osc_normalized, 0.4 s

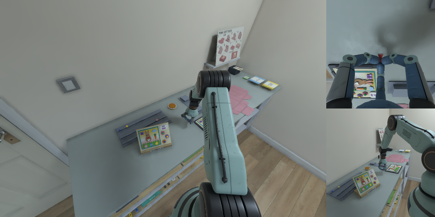R 444 -367 37, -1 1 -100, 87 -50 -1, 5, tips 0 -12 133, 9 6 132, -8 5 132. Base. Camera 38 164 769, 60 -41 -68, -56 -83 0

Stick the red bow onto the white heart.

[-0.346, -0.591, -0.003, 0.008, -0.005, 0.015, 1.00, 0.000, 0.006, -0.006, 0.000, -0.007, 0.000, 0.000, 0.000, 0.000, 0.000, 0.000, 0.000]
